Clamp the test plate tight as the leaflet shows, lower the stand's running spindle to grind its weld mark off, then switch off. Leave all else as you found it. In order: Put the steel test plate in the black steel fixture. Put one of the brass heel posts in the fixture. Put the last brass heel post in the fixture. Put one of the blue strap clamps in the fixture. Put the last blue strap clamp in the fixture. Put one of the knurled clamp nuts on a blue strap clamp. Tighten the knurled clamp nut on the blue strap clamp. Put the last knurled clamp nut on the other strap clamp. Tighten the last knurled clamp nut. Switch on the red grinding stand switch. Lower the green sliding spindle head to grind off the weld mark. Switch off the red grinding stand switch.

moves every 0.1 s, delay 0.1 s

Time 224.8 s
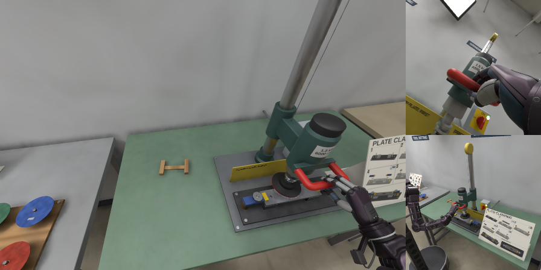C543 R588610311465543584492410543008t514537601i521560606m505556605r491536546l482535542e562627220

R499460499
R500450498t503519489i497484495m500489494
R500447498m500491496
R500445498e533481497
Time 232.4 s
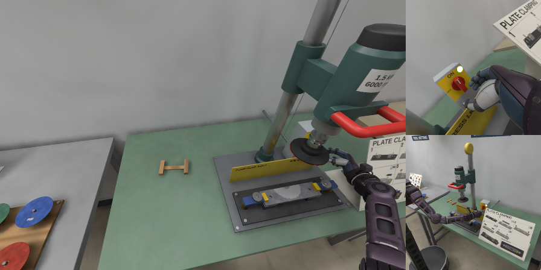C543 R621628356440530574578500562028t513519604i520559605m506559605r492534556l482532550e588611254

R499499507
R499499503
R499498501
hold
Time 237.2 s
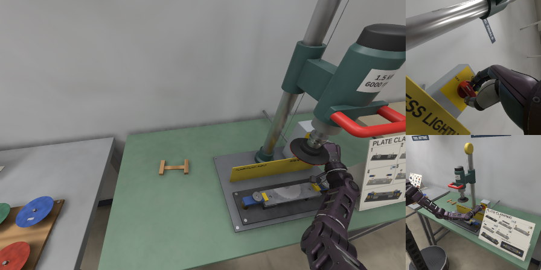C543 R619628368516544588491412546022t512523604i520557605m505557605r492534554l482533548e570616273

Rt500499500l500500501
Rl500500501
hold
R499499500
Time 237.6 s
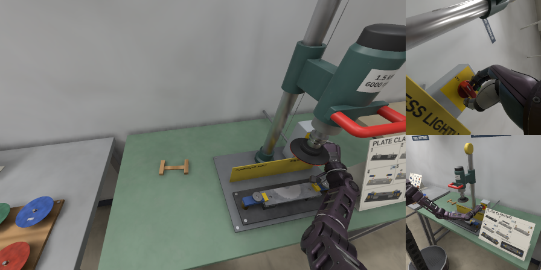C543 R619628368516544588491412546025t512521604i520559605m505558605r492534556l482532549e570616273

hold
Ri499499501
hold
hold
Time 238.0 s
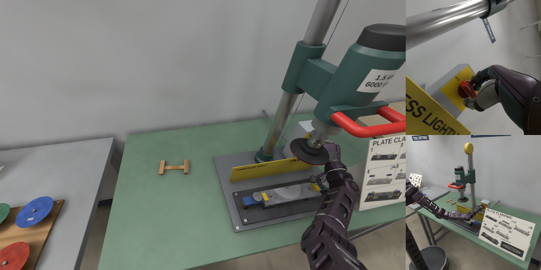C543 R619628368516544588491412546025t512521604i520559606m505558605r492534556l482532550e570616273

R501499489500499500500t500495500i500504500m500505500
R504499477498498500500i500505499
R509497462495492502500t500496500
R512494451492487505500t500496500i500504499m500504499e531500456
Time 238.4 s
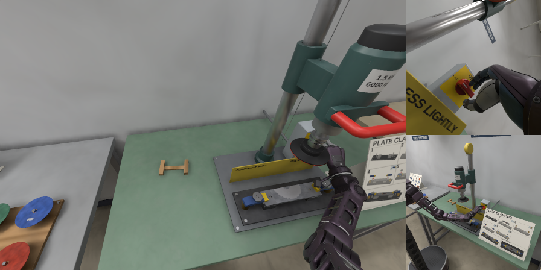C543 R620628362514546588490413548033t512517604i520562606m505562605r492534556l482532550e571618269

R515489446489485506500t500486500i500514500m500514500
R515484447487486506500t500486500
R512479450486490505500
R508476452486494504500
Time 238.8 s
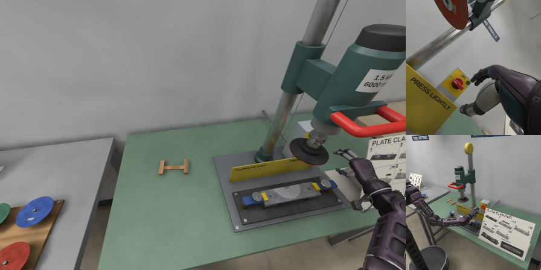C543 R626624340493560579487420559058t512504604i520575605m505575606r492534556l482532550e583616251

R502476460489497503500
R498479469493499503500
R496484479496500502500
R497490487
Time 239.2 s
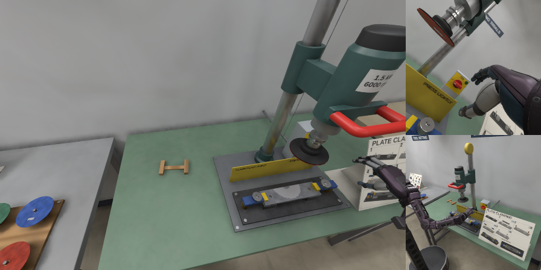C543 R627615324488570570488429569062t512502604i520576605m505576605r492534556l482532550e591611234

R498494493
hold
R498499499
hold
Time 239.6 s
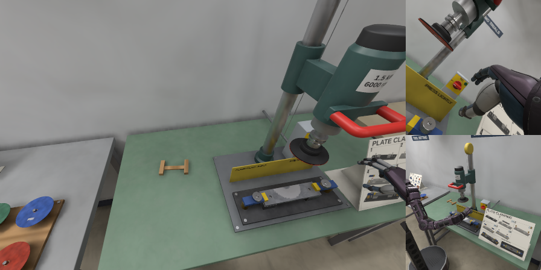C543 R626613321487571569488429570062t512502604i520576605m505576605r492534556l482532550e591611230

hold
hold
hold
hold
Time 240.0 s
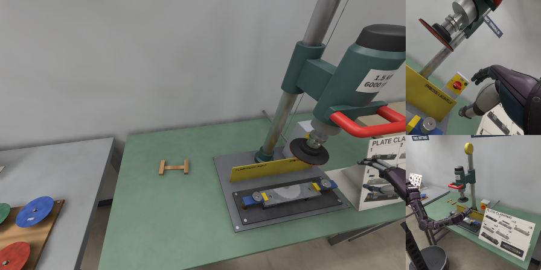C543 R626613321487571569488429570062t512502604i520576605m505576605r492534556l482532550e591611229

R499500502
hold
hold
hold
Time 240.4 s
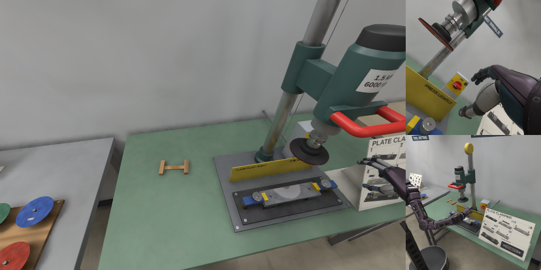C543 R626613321487571569488429570062t512502604i520576605m505576605r492534556l482532550e591611230

hold
hold
hold
hold
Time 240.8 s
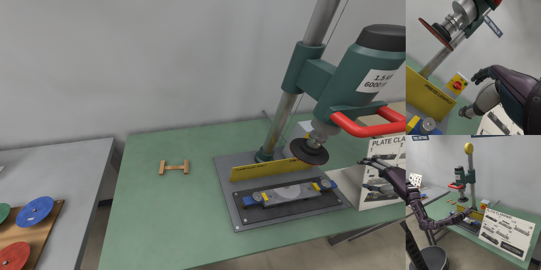C543 R626613321487571569488429570062t512502604i520576605m505576605r492534556l482532550e591611230

hold
hold
hold
hold
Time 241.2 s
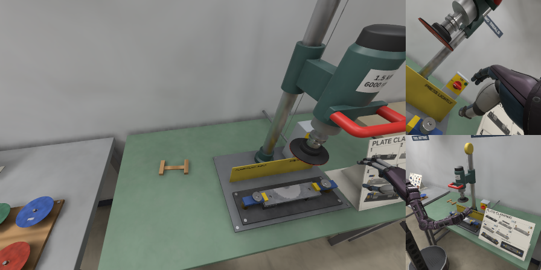C543 R626613321487571569488429570062t512502604i520576605m505576605r492534556l482532550e591611230

hold
hold
hold
hold
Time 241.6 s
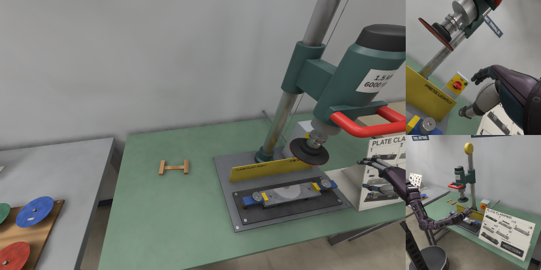C543 R626613321487571569488429570062t512502604i520576605m505576605r492534556l482532550e591611230

done
